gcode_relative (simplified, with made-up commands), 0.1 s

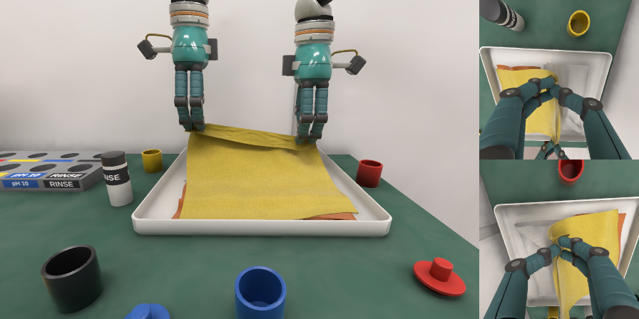R 599 -118 905, 0 -1 -100, -100 1 0, 0, tips 0 -7 142, 12 6 145, -12 8 145. L 605 78 929, 1 0 -100, 100 -2 1, 0, tips 0 -5 141, 12 -15 144, -12 -15 145. Base. Head 0 20. Camera 196 0 1006, 94 0 -34, 0 -100 0

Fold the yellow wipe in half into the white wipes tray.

T1 G91 G1 X-3.1 Y0.3 Z-0.9
T2 G91 G1 X-3.4 Y-0.2 Z-2.2
